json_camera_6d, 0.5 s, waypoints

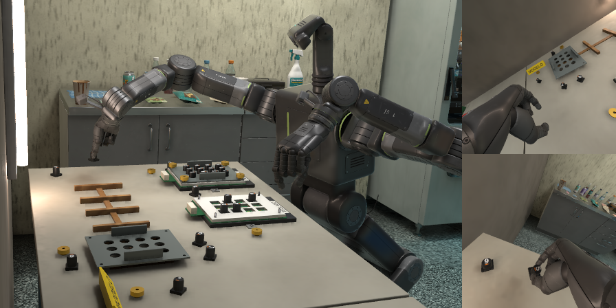R -434 -4 1907, -31 93 18, -23 -26 94, 6, tips 16 32 124, 15 62 125, 6 44 70, -10 40 62, -21 40 56. L 130 62 1318, -6 97 25, 83 -9 55, 18, tips 15 -24 124, 15 -71 125, 6 -43 74, -10 -40 66, -21 -39 60. Base. Camera 568, 6 -97 -25
{"right": {"position": [-0.434, -0.004, 1.907], "rotation": [-0.921, -0.251, -0.297, -0.232, -0.259, 0.938], "gripper": 0.006, "thumb": [0.016, 0.032, 0.124], "index": [0.015, 0.062, 0.125], "middle": [0.006, 0.044, 0.070], "ring": [-0.010, 0.040, 0.062], "little": [-0.021, 0.040, 0.056]}, "left": {"position": [0.130, 0.062, 1.318], "rotation": [-0.552, -0.246, 0.797, 0.832, -0.090, 0.548], "gripper": 0.018, "thumb": [0.015, -0.024, 0.124], "index": [0.015, -0.071, 0.125], "middle": [0.006, -0.043, 0.074], "ring": [-0.010, -0.040, 0.066], "little": [-0.021, -0.039, 0.060]}, "base": [0.000, 0.000, 0.000]}

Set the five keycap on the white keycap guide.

{"right": {"position": [-0.432, -0.008, 1.905], "rotation": [-0.917, -0.247, -0.312, -0.249, -0.256, 0.934], "gripper": 0.000, "thumb": [0.016, 0.043, 0.120], "index": [0.017, 0.050, 0.121], "middle": [0.006, 0.044, 0.065], "ring": [-0.010, 0.041, 0.057], "little": [-0.021, 0.041, 0.053]}, "left": {"position": [0.130, 0.062, 1.318], "rotation": [-0.552, -0.246, 0.797, 0.831, -0.090, 0.548], "gripper": 0.018, "thumb": [0.015, -0.024, 0.124], "index": [0.015, -0.070, 0.125], "middle": [0.006, -0.043, 0.074], "ring": [-0.010, -0.040, 0.066], "little": [-0.021, -0.039, 0.059]}, "base": [0.000, 0.000, 0.000]}
